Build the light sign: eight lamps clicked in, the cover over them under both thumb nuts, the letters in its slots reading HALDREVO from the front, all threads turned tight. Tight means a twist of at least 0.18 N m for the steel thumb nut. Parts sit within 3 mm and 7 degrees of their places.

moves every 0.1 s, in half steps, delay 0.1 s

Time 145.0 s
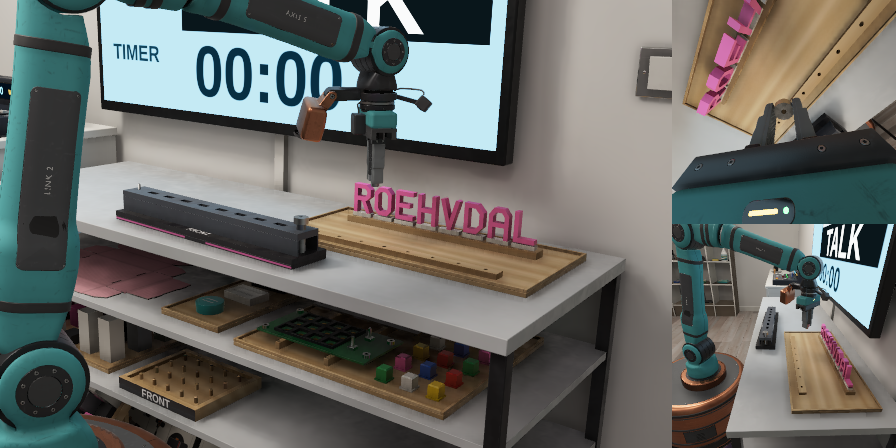C515 R511578612501600500527500404024

R338496551502460501500
R339498550499460502500
R342498550499460502500
R345498549500462503500
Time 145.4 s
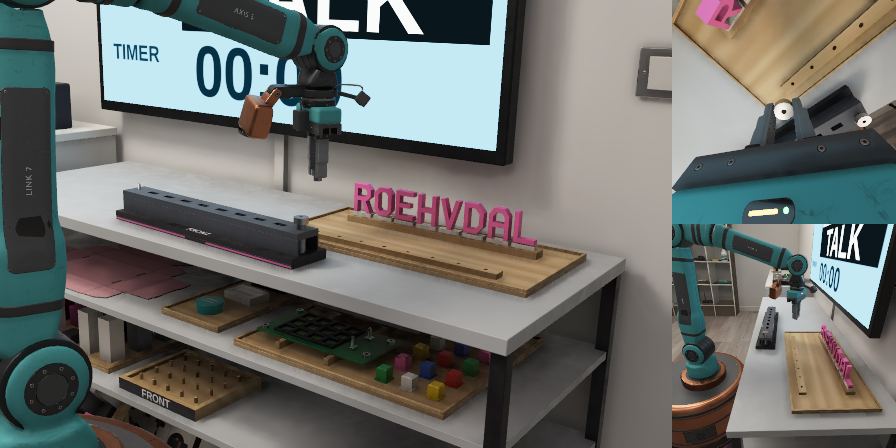C515 R488578620501600500545499411024

R348498549502464501500
R349498548502464501500
R353498546502464501500
R357498544502464501500
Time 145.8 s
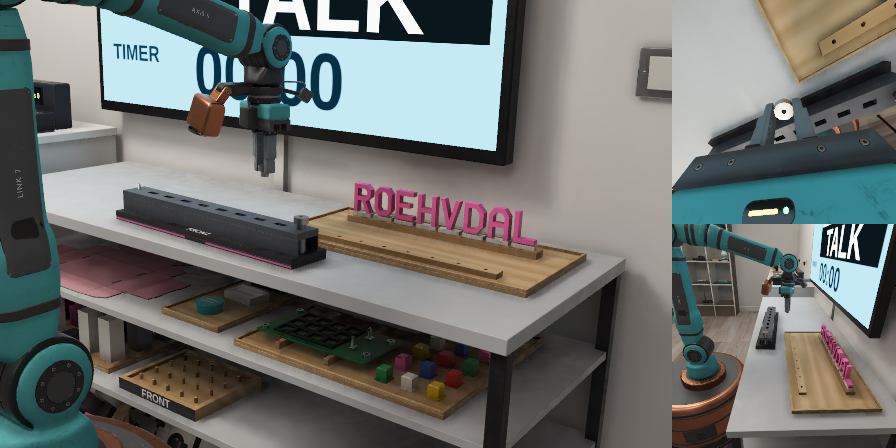C515 R462578628501600499563499422024

R360500544500466503500
R363500544500468503500
R369500543500468503500
R373500541502468501500
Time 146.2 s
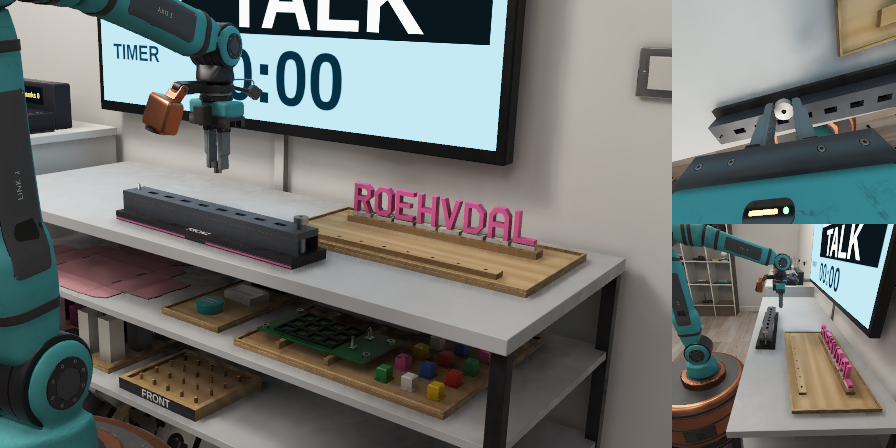C515 R439578635501600500577499437024

R377500540502470501500
R381502538502470501500
R385504536500472503500
R392506534500474503500
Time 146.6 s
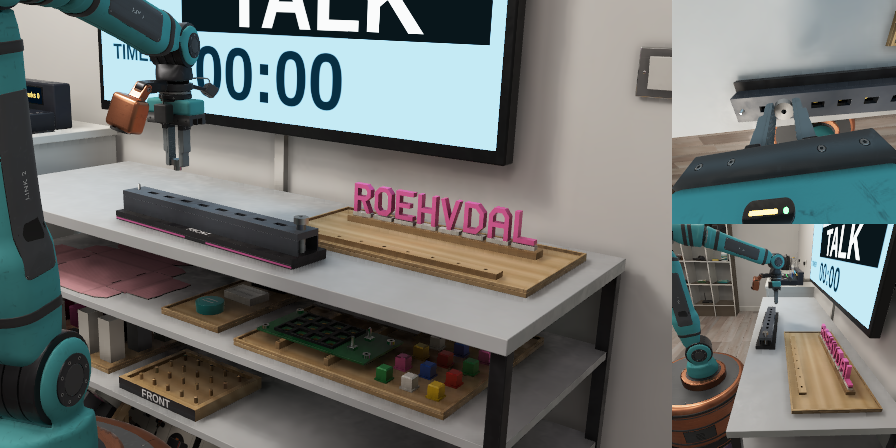C515 R418579641501600500587499451024

R406514530502478501500
R424524525500482500500
R452530517500488500500
R475530508
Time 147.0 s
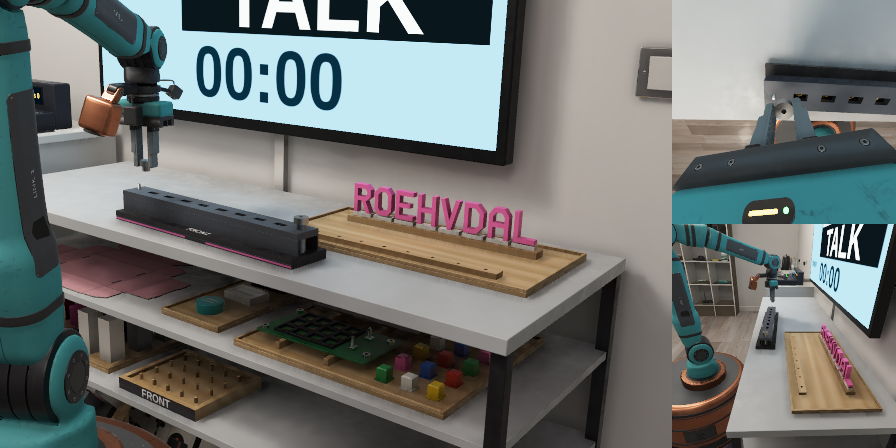C515 R402582646501600500593499464024

R490522502
R498512499
R498506499
hold
